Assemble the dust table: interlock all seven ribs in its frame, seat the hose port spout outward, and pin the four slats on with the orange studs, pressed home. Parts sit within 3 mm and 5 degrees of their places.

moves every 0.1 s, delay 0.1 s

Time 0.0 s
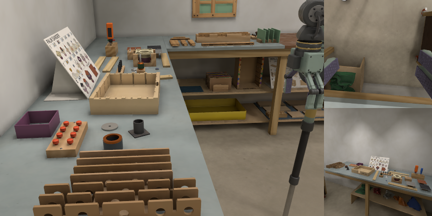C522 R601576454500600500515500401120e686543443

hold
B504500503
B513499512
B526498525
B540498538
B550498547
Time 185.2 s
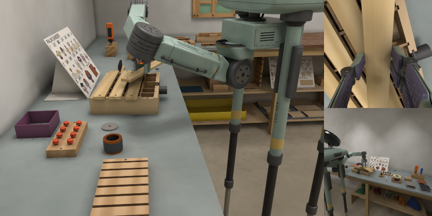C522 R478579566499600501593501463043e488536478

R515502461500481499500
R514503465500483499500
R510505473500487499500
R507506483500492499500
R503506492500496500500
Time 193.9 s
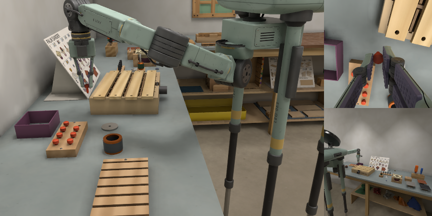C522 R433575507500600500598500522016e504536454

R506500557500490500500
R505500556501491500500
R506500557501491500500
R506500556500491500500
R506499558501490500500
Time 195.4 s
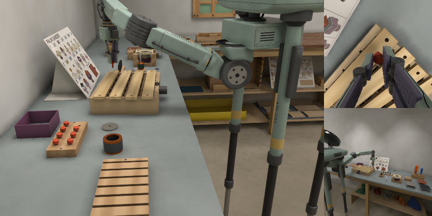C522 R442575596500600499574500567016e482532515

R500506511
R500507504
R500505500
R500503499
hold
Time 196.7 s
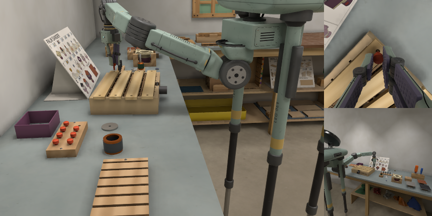C522 R442580600500600501572499569016e481535520

R499506500
R500505500
R500503500
hold
hold
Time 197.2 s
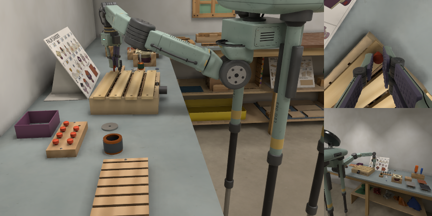C522 R442582600500600501572499569016e480536519

R500503500
R501505500
R501507499
R500509499
R500510500
R500510501
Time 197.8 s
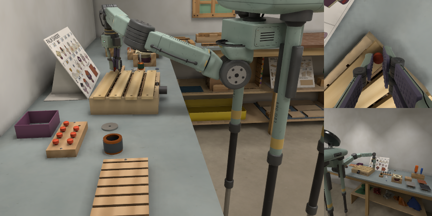C522 R442585600500600501572499569016e480537518

R500508500
R500512500500500499500
R500514500
R500515500
hold
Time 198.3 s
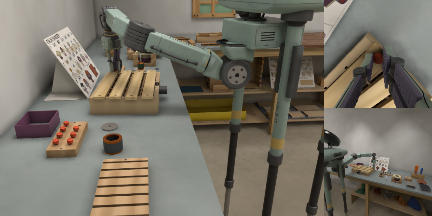C522 R442586600500600502572499570016e480538518

hold
R499511500
R500507500
R500503500
R500499500
R500498500
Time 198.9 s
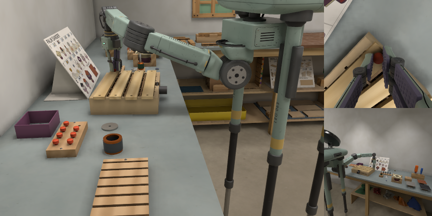C522 R442586600501600501572499569016e480538518

hold
hold
R500498500500500500510
hold
hold
hold
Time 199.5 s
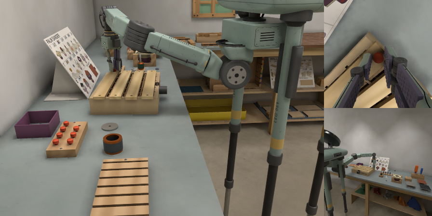C522 R442586600501600501572499570025e480538518

hold
hold
R500490500
R499479496500499500500
R496475480500496500503
R493479461500493500500
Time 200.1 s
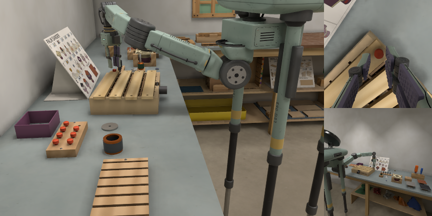C522 R442580599501600501571498570026e480536519

R490487449500490500500
R490496447500489500500
R489501445499489500500
R490502446499490500500
R490502446500490499500
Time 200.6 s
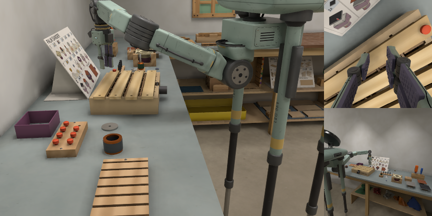C522 R437576572500600501557499582029e484532498

R490503445500489499500
R490504446499489500500
R490503446499489500500
R490502446499489500500
R490503447500490500500
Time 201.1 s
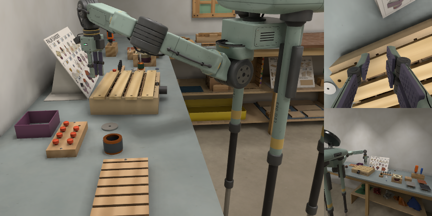C522 R432577543500600501540499592029e491531477

R490503445500490500500
R490503446499489499500
R490503447499489499500
R490503446499489500500
R490503446499490500500
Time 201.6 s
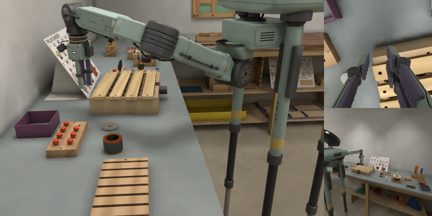C522 R426579514500600501521499598029e498533463

R490503447499490500500
R490504447500489500500
R490507447500489500500
R491512451499491500500
R493516461499493501500
